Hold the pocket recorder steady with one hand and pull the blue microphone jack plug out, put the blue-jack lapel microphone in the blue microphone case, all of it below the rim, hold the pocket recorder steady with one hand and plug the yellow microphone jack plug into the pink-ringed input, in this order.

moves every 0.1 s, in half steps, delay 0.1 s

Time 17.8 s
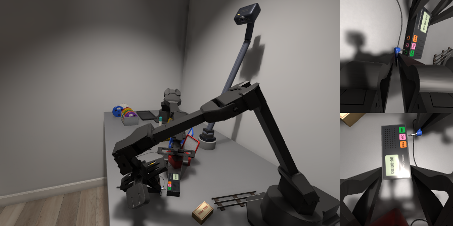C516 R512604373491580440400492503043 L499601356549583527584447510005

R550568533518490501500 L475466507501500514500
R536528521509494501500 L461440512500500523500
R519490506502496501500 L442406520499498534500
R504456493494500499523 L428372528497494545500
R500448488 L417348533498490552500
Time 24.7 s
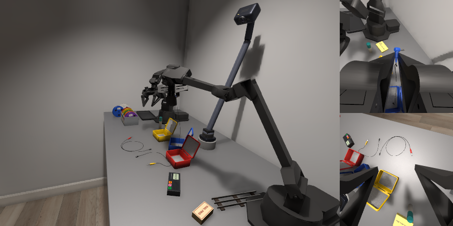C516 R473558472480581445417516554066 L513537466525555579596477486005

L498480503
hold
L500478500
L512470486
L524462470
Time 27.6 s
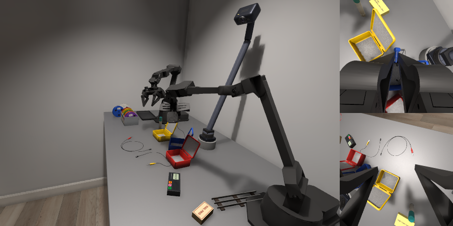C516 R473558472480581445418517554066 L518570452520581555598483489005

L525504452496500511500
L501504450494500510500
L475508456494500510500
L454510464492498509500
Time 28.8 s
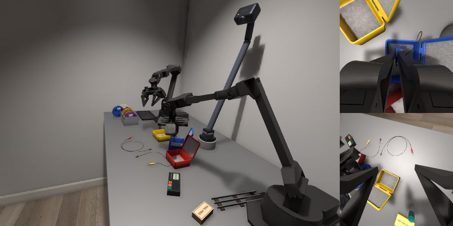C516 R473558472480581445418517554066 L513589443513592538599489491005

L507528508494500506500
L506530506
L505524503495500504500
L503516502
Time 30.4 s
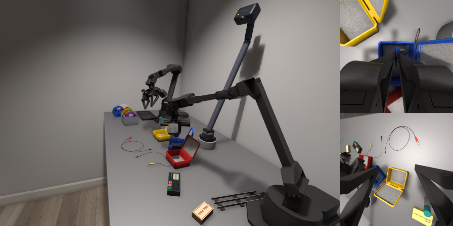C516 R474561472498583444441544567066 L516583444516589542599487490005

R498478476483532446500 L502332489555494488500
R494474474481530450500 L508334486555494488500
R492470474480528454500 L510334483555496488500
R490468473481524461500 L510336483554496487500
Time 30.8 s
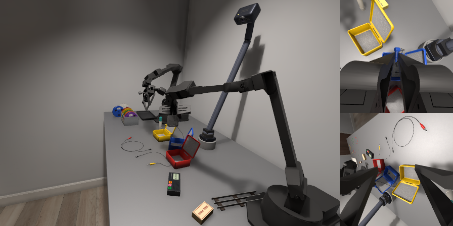C516 R474560469511577437469563571066 L515561443521573565598482489005

R491472479484516475500 L511334481543496490500
R493478484490510485500 L513332482531498495500
L513334482
L513336482
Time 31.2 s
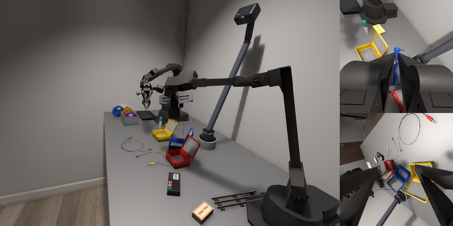C516 R473558467515571431484570569066 L516542440525558578596476487005

R497486494496502500500 L514346480
L513360477
L512374479
L509386480507500508500
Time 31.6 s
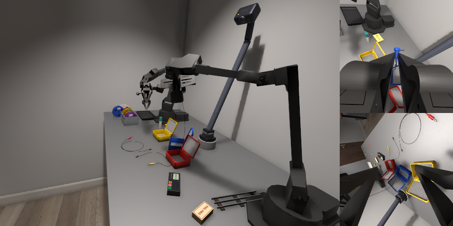C516 R473558467516571431485571569066 L517524438526556579596475486005

R496488495 L510398483
L509412484
L508430486
L506446490
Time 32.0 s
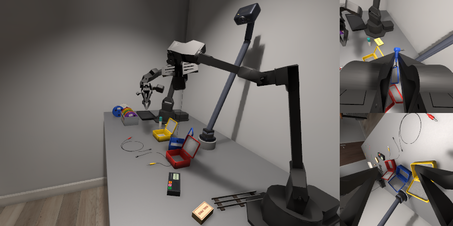C516 R473558467516571431485571569066 L518511436525555580596477486005

L502462492
hold
hold
hold
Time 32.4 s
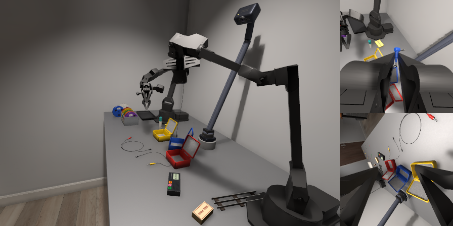C516 R473558467516571431485571569066 L518508435524555580596478486005

hold
hold
hold
hold
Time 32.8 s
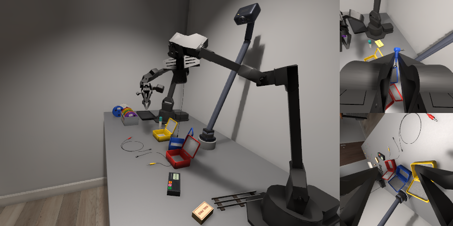C516 R473558467516571431485571569066 L518508435524555580596478486005

hold
hold
hold
hold
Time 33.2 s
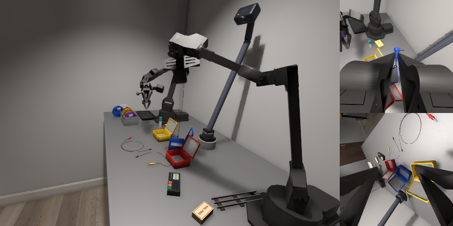C516 R473558467516571431485571569066 L518508435524555580596478486005

hold
hold
hold
hold
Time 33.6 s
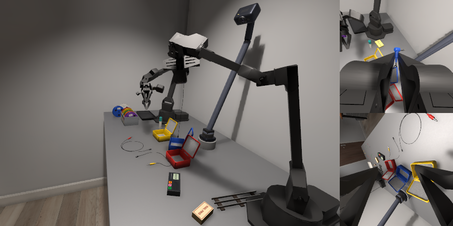C516 R473558467516571431485571569066 L518508435524555580596478486005

hold
hold
L502488497
L503498490
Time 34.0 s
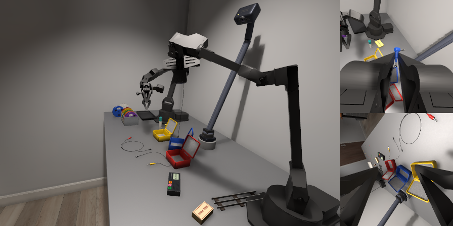C516 R473558467516571431485571569066 L518508435524555580596478486005

L506512482
L509530473
L513534466
L511538476506498506500
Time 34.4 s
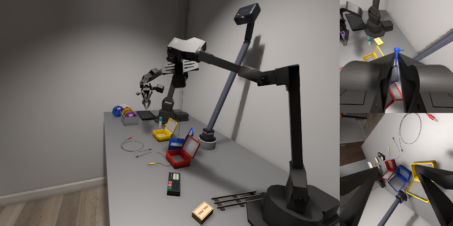C516 R473558467516571431485571569066 L518514433526556579596476486005

L502540497
L492536526
L484530551
L477534572
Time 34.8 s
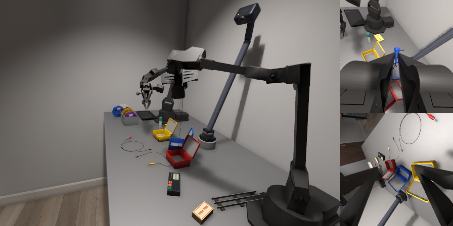C516 R473558467516571431485571569066 L517523433524556580597478487005

L470534584
L469526579
L471524566
L481524545
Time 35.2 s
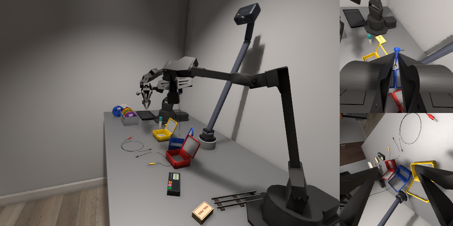C516 R473558467516571431485571569066 L513530444525555579596477486005

L493524521
L508522498500500504500
L521526480495500504500
L536524465494500506500
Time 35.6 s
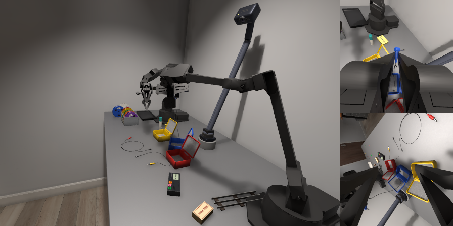C516 R473558467516571431485571569066 L511537449524556579596478486005

L546510457494500510500
L547504453493500512500
L546506455491500511500
L538510457491502511500
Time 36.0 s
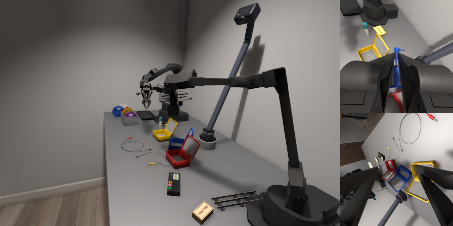C516 R473558467516571431485571569066 L517547442524562575597478488005

L529512457494502510500
L517510459494502510500
L504510461492500509500
L489510466491500511500
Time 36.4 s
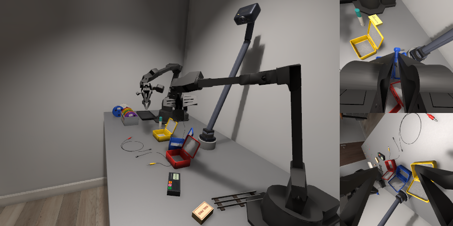C516 R473558467516571431485571569066 L521553436523568570597479487005

L480514475491500511500
L473520491491500511500
L470532508488500509500
L470540531488500509500
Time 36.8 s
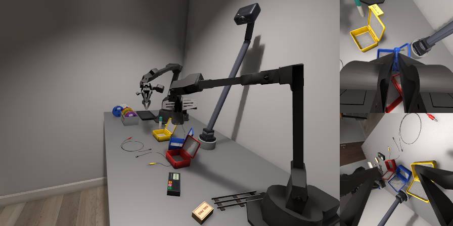C516 R473558467516571431485571569066 L519558432521573565598482488005

L477536552488502509500
L492534567488502509500
L503534575488502509500
L513532577488502509500
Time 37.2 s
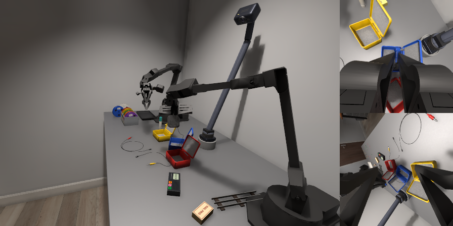C516 R473558467516571431485571569066 L516566439519579558598484490005

L520532574490502510500
L522530561491502508500
L521532547491502508500
L514532529491502508500
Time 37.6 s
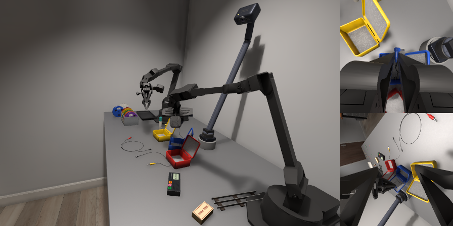C516 R473558467516571431485571569066 L520574449518584551598486490005

L505532512489500507500
L494530499489500507500
L484530488489500507500
L475532483491500508500
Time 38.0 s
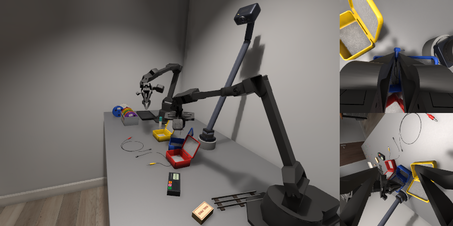C516 R473558467516571431485571569066 L521582450516588544599487490005

L471534479491500508500
L468536479489498507500
L470538480487500506500
L477538484488500505500
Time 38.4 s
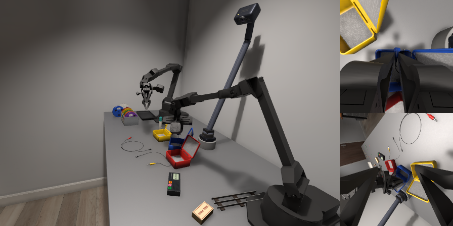C516 R473558467516571431485571569066 L518589447513592538599490490005

L483532493492500507500
L490524497
L495516501
L499510502
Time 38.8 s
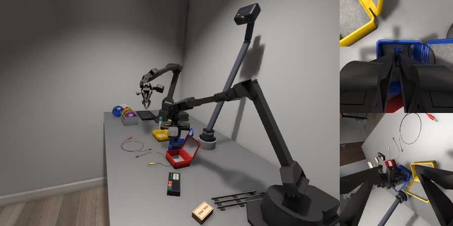C516 R473558467516571431485571569066 L516595444511594533599491491005

hold
hold
hold
L500478504
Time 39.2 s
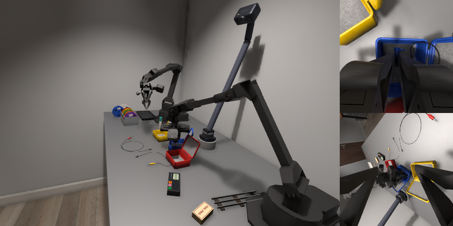C516 R473558467516571431485571569066 L516597444511594533599492491005

L497458505504500500500
L491426504515500497500
L479388509526498494500
L462352510538498494500
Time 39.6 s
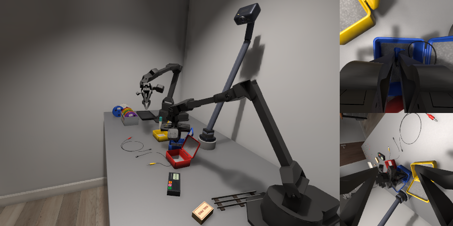C516 R473558467516571431485571569066 L516594444515593535599488490005

L447330511544496495500
L444332514544496495500
L444342516541496496500
L454362515536498498500
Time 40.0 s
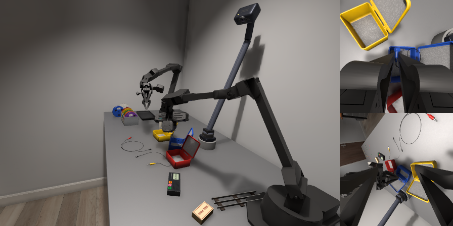C516 R473558467516571431485571569066 L508575445519583552598484490005

L465388512528500500500
L479422509520500502500
L489450507
hold
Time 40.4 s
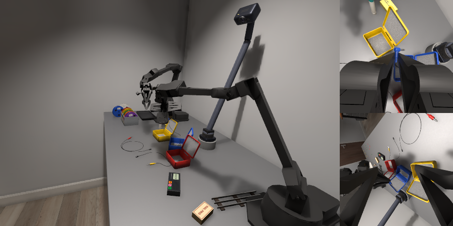C516 R473558467516571431485571569066 L504564446520577561598483489005

hold
hold
hold
L491466508508496502500
L482452515512490500500
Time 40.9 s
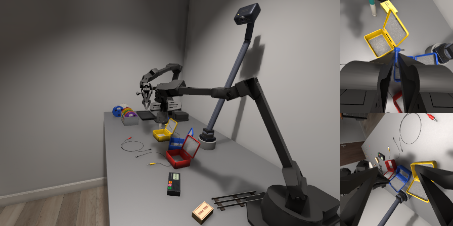C516 R473558467516571431485571569066 L504563446520576561598484489005

L470428524520480498500
L457410531527472497500
L444390537533466498500
L439380541536462498500
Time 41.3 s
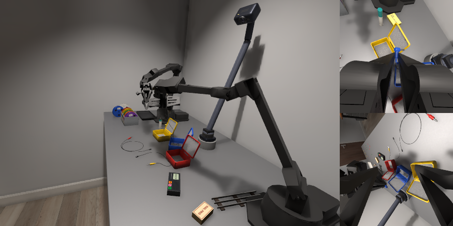C516 R473558467516571431485571569066 L500556450515571569598481498005

L439378541536460498500
L443382539534462501500
L453398533526470503500
L466418527516480505500
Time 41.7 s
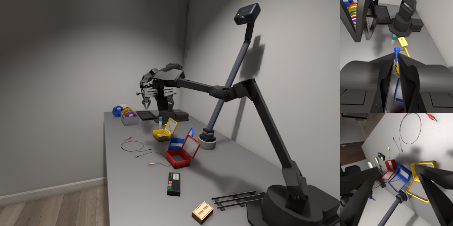C516 R473558467516571431485571569066 L490539456499557582596477517005

L482442520510488503500
hold
hold
hold
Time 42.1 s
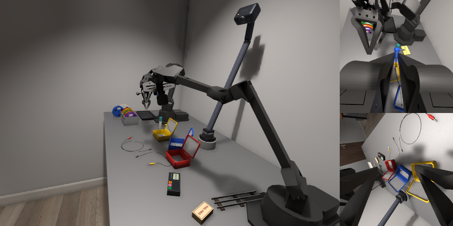C516 R473558467516571431485571569066 L487534458494555583595477522005

hold
L501478503
hold
hold
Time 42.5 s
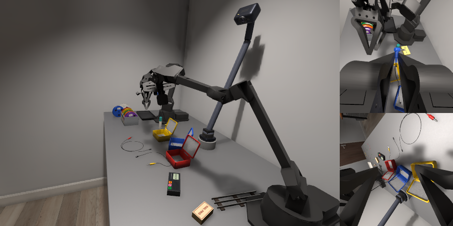C516 R473558467516571431485571569066 L487534458494555583595477522005

hold
hold
hold
hold
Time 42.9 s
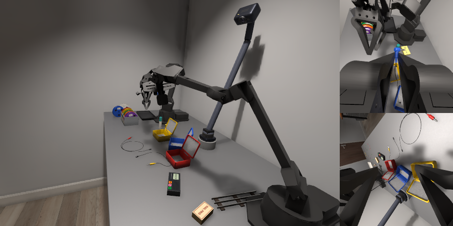C516 R473558467516571431485571569066 L487534458494555583595477522005

hold
hold
hold
hold
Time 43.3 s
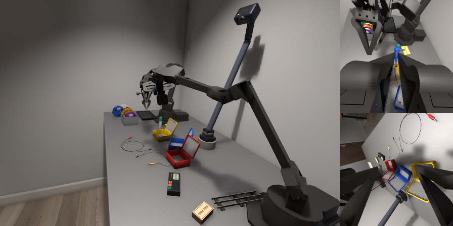C516 R473558467516571431485571569066 L487534458494555583595477522005

hold
hold
hold
L517474498502510504500
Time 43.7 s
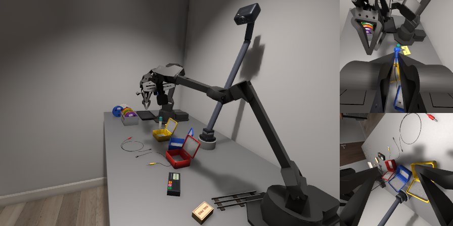C516 R473558467516571431485571569066 L487534458494555583595477522005

L535472495502520504500
L562470489502536504500
L582468482505546503500
L595474476503550502500
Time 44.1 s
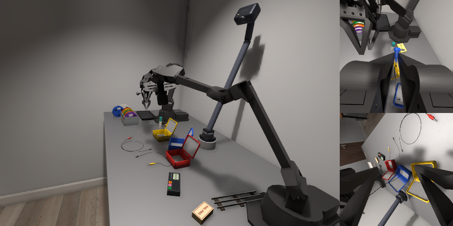C516 R473558467516571431485571569066 L493535458504556583597478510005

L598474471505544503500
L594476469506530506500
L590484468506516506500
L583494464501506505500
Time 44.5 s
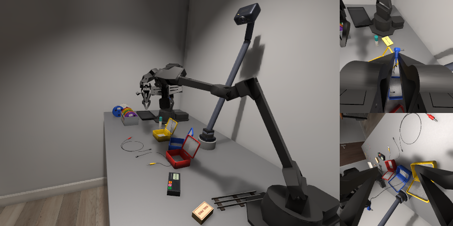C516 R473558467516571431485571569066 L507539453524557579596477487005

L575504458496502507500
L567510448492502509500
L559516442491502511500
L554518434490500513500
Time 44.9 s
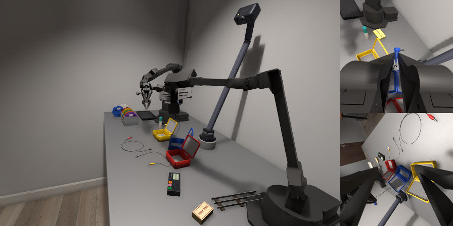C516 R473558467516571431485571569066 L518546446524561575597478487005

L550520429489500512500
L544520428489500512500
L534522429490502510500
L520524433490500510500
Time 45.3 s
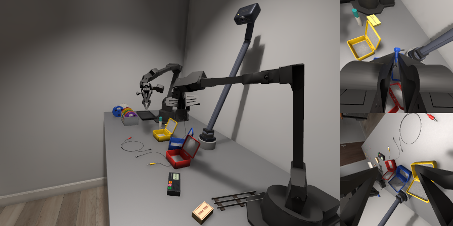C516 R473558467516571431485571569066 L525553436523568569597480487005

L509522440490500510500
L503508458
L500494477
hold
